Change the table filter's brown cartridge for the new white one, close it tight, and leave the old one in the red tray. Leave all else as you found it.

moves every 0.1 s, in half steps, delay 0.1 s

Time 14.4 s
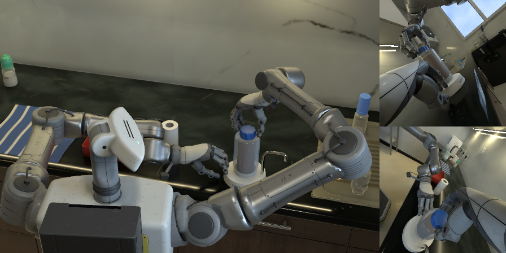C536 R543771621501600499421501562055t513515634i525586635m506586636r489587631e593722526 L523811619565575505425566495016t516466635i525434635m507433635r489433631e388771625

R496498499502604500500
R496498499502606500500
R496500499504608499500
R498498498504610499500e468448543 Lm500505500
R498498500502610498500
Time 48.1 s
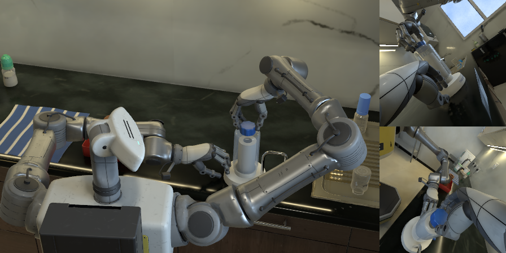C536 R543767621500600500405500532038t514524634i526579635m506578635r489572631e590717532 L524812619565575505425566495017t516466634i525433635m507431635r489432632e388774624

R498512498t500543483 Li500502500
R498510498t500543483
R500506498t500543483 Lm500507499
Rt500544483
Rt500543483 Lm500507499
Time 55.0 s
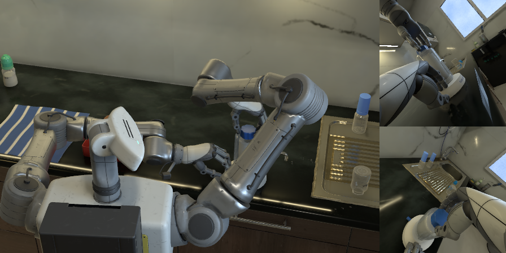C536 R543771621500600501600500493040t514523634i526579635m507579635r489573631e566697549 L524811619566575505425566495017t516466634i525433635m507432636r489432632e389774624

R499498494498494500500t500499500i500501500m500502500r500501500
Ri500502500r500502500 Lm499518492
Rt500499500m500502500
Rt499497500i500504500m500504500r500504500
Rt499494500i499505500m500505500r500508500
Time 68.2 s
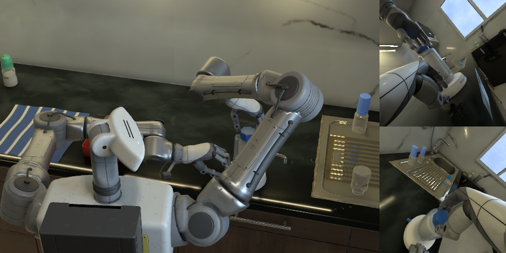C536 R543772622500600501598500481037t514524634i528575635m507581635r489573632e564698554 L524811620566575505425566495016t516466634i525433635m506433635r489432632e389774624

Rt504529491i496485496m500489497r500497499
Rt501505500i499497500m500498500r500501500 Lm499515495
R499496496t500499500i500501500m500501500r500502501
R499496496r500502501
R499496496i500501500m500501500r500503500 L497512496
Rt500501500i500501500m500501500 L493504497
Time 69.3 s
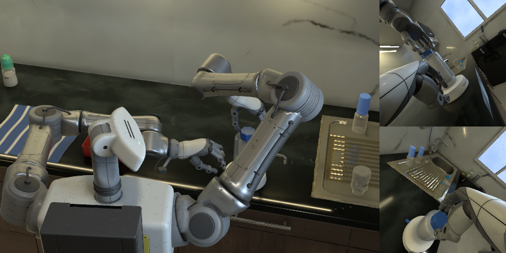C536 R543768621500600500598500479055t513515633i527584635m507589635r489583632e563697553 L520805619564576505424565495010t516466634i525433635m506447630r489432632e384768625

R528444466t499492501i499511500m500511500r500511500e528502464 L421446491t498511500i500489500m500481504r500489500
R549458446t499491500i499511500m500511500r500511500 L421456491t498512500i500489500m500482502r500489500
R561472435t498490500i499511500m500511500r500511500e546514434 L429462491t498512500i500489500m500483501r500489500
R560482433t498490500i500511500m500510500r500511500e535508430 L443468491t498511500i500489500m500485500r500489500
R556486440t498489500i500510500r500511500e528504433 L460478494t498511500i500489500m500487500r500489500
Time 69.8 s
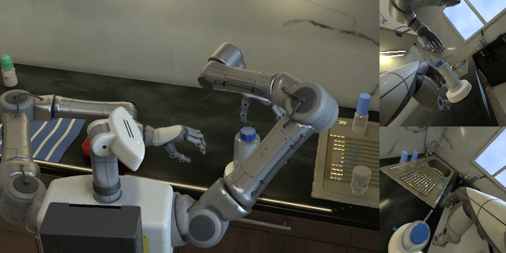C536 R553756611500600501598501479087t511501634i525602636m507606636r489602632e572698540 L500792618564576506424565495048t513481634i525417635m507418635r489416632e365752621

R543488451t499492499i500507499e520504447 L475488495t498510500i500490500m500490500r500490500
R530492466e512504467
R517496480e503502483
Re497498496
R499498496 L498498498
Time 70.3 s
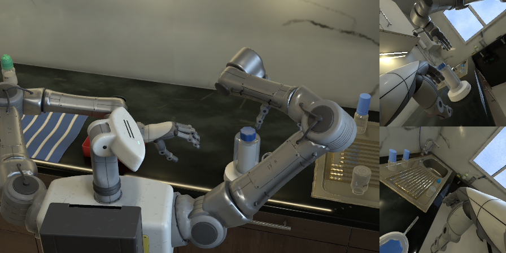C536 R563753601499600501598501479104t509490633i525612635m507612636r489612632e579701526 L495789617564576505424564495074t511495634i525404635m507404635r489403632e360745619

hold
R497498496
hold
hold
R497496494
hold
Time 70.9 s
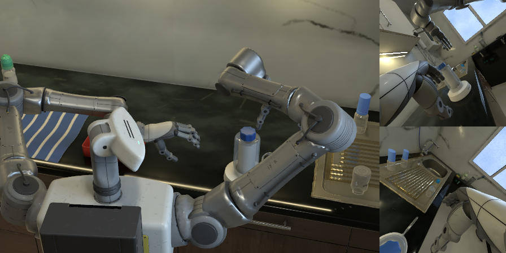C536 R564753600500600500598500479104t509489633i525612635m507612636r489612632e578700526 L495789617564577505424564495075t511495634i525404635m507404635r489403632e360745619

hold
hold
hold
hold
hold
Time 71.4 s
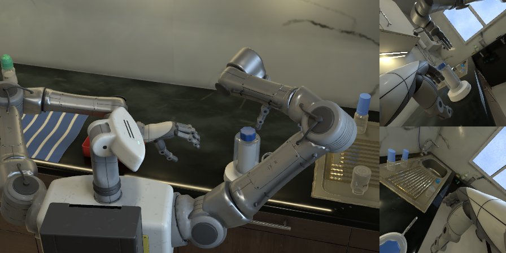C536 R564753600500600500598500479104t509489633i525612635m507612636r489612632e579701526 L495789617564577505424564495075t511495634i525404635m507404635r489403632e360745619

hold
hold
hold
hold
hold
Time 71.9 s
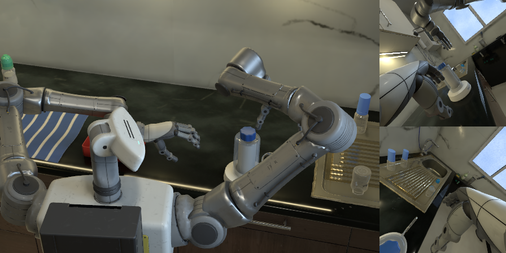C536 R564753600500600500598500479104t509489633i525612635m507612636r489612632e579701526 L495789617564577505424564495075t511495634i525404635m507404635r489403632e360745619

done
